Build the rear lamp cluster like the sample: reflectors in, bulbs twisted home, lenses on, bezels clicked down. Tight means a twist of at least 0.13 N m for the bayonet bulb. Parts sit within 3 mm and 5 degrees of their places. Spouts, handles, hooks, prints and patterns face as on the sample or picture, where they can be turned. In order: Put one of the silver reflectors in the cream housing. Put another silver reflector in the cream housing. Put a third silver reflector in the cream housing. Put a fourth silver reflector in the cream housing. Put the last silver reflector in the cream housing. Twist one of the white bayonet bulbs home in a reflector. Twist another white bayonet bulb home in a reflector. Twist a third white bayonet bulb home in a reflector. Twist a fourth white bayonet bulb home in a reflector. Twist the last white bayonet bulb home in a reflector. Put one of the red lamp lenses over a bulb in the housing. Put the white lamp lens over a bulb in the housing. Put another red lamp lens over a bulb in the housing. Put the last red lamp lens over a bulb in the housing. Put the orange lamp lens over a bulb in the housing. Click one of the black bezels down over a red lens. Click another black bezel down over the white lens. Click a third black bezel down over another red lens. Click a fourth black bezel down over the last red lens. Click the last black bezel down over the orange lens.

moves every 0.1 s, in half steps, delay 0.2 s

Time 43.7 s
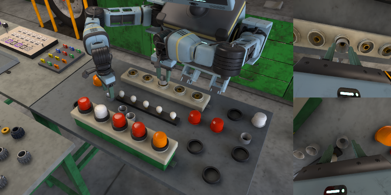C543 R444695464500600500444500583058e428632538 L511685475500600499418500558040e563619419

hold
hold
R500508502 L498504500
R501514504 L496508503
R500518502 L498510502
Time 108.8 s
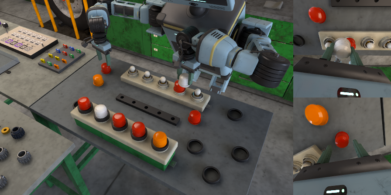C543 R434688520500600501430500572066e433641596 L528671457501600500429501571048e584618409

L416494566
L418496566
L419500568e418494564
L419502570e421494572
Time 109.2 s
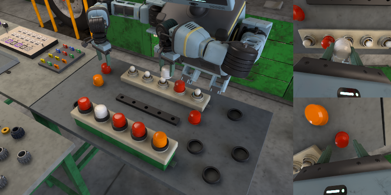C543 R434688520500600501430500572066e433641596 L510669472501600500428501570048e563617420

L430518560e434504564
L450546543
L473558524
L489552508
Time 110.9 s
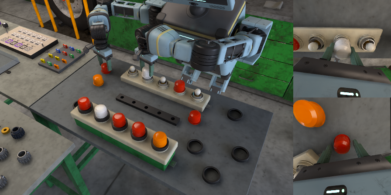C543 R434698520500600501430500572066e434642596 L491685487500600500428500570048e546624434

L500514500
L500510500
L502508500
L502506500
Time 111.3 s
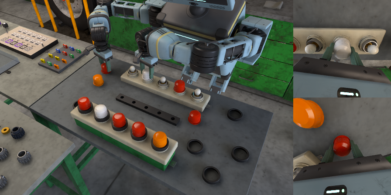C543 R434699520500600501430500572048e434643596 L491688487500600500428500570048e546626433

hold
hold
L500502500498500500512
R500498500 L500498500
R502482500 L500486500
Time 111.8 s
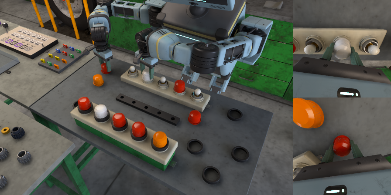C543 R434699520500600501430500572048e434643596 L491689487500600500428500570053e546626433

R506462497 L500466500
R519436491 L502438498e508464503
R536418483 L507418491e518452498
R557416472 L522416473
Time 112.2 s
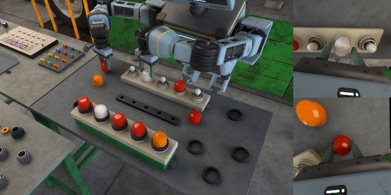C543 R436691519500600501430500572048e433641595 L491681487500600499429500570060e547622434

R576426463 L538428452
R587442458 L549448435
R593456455502498500500e478470416 L558470425500500500506
R596470452e481466406 L562488421
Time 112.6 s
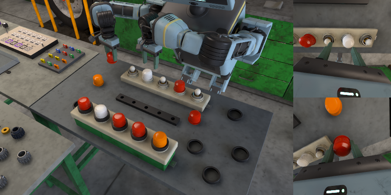C543 R451675512500600501430499572048e428637583 L499666478500600499429500570060e556615427

R595488454e487472405 L563500418
R574524463 L563508418500498498500
R547554475 L562512421e582510454
R521560489 L560520423500500498500
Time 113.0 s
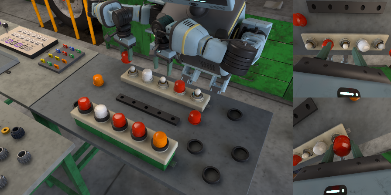C543 R470673502499600501430498571048e426632563 L513665460499600499428500570066e574617414

R506548497 L560526423
R500526500 L560530423
L560532423
L558538425
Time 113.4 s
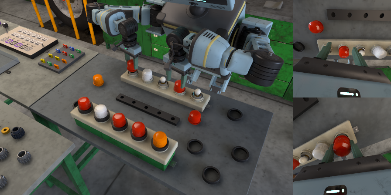C543 R473683501500600501430499571048e425636560 L526670443500600499428500570066e593622405

L556542427e583530486
L551548432e578530491
L544550441e564532495
L527546464e540526498
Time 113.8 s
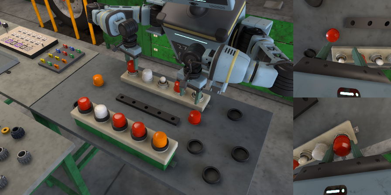C543 R473683501500600501430499571048e425636560 L539679427500600499428500570066e611629402

L510536486
L502518498
hold
L500500500
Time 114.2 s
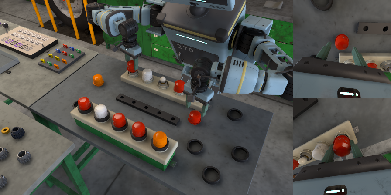C543 R472683501500600501430499571048e425636560 L542687422501600499428501570066e617634402

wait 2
R500504500 L500516500
R502508500 L500532500
R502510500 L502544502
R500510500 L502546500
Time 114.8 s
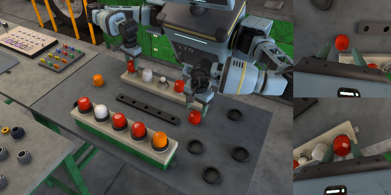C543 R473684501500600501430499571048e425636560 L543690422501600499428501569066e617635401

R500514500 L500536500
R500516500 L500520500500498500478
R500514502 L500508500
R500512500
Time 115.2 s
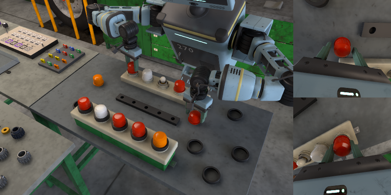C543 R473687501500600501430499571048e425638560 L543698422501600499428501569066e617639401

R500512500
R500510500
hold
hold
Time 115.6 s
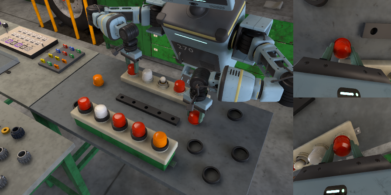C543 R473689501500600501430499571048e425639560 L543699422501600499427501569048e617639401

R500502500500500500512 L498484500
R500498500 L497466505
R500482500 L490444518e484464502
R500462500 L481428535
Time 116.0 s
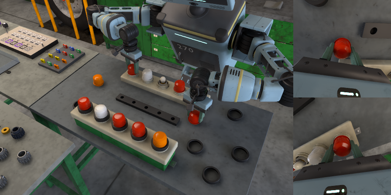C543 R473689501500600501430499571060e425639560 L542696422501600499427501569048e616638401

R498436500 L469428553
R492416501 L461440566
R471410496 L454448575
R447420493500498500506 L451458580e418460518
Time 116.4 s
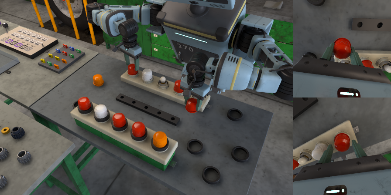C543 R472679501500600501430499571060e425633560 L537682431500600499428501569048e606629402

R422452489e502490530 L449466582
R403484487 L449472586
R399514486 L447478586
R401536486 L447484586
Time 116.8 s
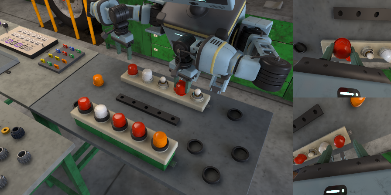C543 R459665499500600501429500571066e426631565 L526673449501600499428501569048e587621407

R405550485 L445492586
R409560486 L449502584502498502500
R420568489 L462532562e442504534
R434572491 L479558535
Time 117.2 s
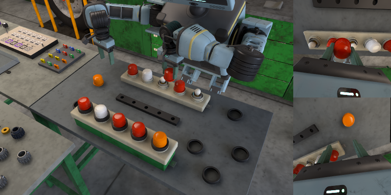C543 R438673496501600501429500571066e426636569 L514670468501600499427501569048e568618416

R463562493 L492558513
R485544496e500506502 L498542502
R498524498 L502522500
hold
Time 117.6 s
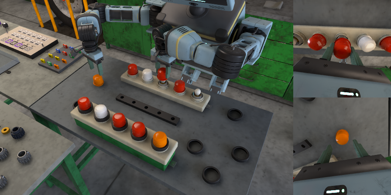C543 R426686494500600501429500571066e426640570 L510680475500600500427500568048e563623419

hold
hold
hold
R500516500 L500504500
R500534500 L500508500
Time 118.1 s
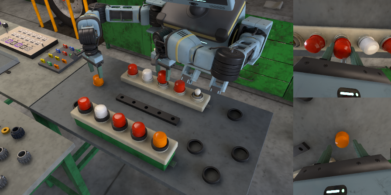C543 R426688494500600501429499571066e426640570 L510682475500600500427500568048e563623418

R500546500 L500510502
R502548500 L500512502
R500536502 L500516500
R500520502500500500478 L500518500
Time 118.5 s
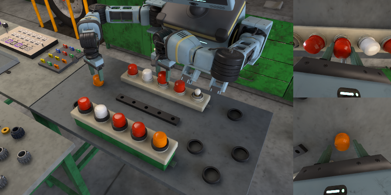C543 R427696494500600501429499571066e426643570 L510684475500600500427500568048e562624418

L502516500
R500502500 L502514500
L500510500
L500508500
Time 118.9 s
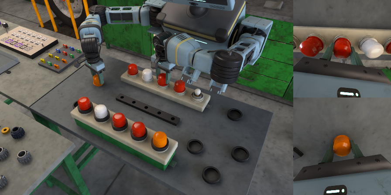C543 R427699494500600501429499571048e426644571 L510688475500600500427500568048e562626418

hold
hold
R502484498 L500504500500500500512
R509466495 L500498500
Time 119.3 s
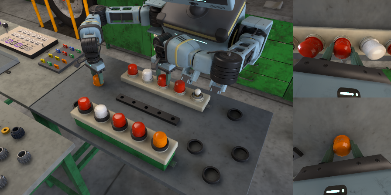C543 R427699494500600501429499571048e426644571 L510688475500600499427500568048e562627418

R535448487 L500484500
R560438480 L500464498
R579442473 L503440490
R591452469e497474450 L507424475
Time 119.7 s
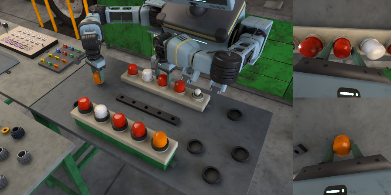C543 R432691492500600501429499571048e425641567 L510686475500600499427501568060e562625418

R597462468 L517432447
R598468466 L525452422
R600474464 L529472405e575496461
R600476464 L531484401e578498465
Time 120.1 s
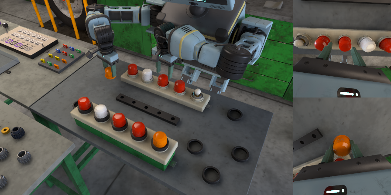C543 R451681486499600501429499571048e425637554 L513672467500600500427500568060e572620414

R600480466500498498500 L531494401
R600482466e520476414 L531498401500500500521
R602482466e530476409 L530502399
R602484466e538478408 L530506399
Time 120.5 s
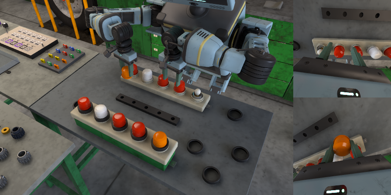C543 R473676478500600501429499570048e429632536 L520669445500600500427500568060e589621406

R602488466e542478411 L530510399
R600490464e550478412 L531510401
R600490464e559480413 L529512403498498500500
R602490466e565482416 L529516401
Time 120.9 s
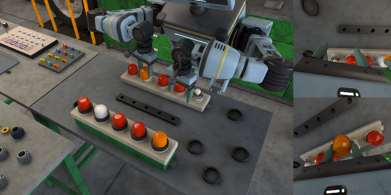C543 R495673470500600501429499570048e438627516 L527670423500600501427500568081e603625403

R602494466e570484422 L531518401
R602494464e577482427 L529518401
R602498466 L529522403
R602498466 L529522401
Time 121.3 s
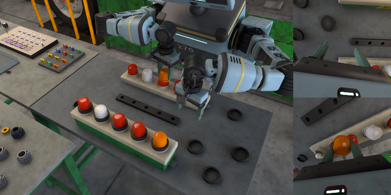C543 R518671463500600501429499570048e454623499 L534674401500600500426500568081e611629402

R602502466 L529524401
R596508466 L529528403
R573534474 L529534405e500512498
R546558483 L527538407e492514497
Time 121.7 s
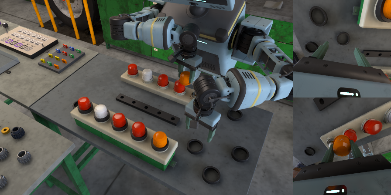C543 R540671455500600501429499570048e473622486 L541679380500600501426500568081e614633401

R519558491 L522546414498500498500e488518500
R504542497 L520552427
R500522500 L510546456
L504538483
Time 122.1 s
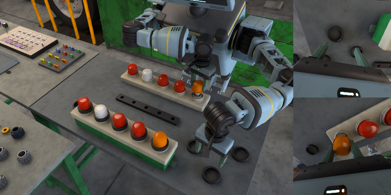C543 R549681452500600500429500570048e479627482 L547688360501600500426500568081e612637401

L499518496
L498506500
hold
hold
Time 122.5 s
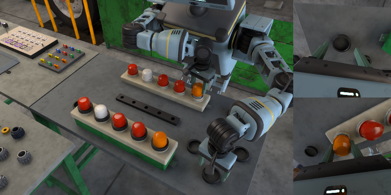C543 R549683452500600500429500570048e478628482 L548695356501600500426501568081e611640401

hold
R500504500 L500510500
R500508502 L500520500
R500510502 L502526500
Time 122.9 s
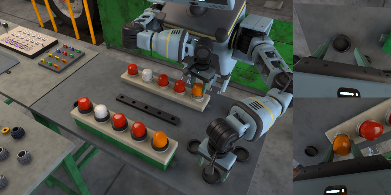C543 R549684452500600500429500570048e478628482 L548696357501600500426501568081e611640401

R498510500 L500526500
R498514500 L500522500
R500516500 L500514500500498500477
R500514500
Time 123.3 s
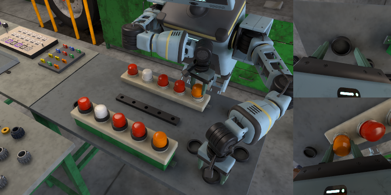C543 R549686452500600500429500570048e478629482 L548701357501600500426501568081e611643401

R500510500
R500510500
R500510500
hold
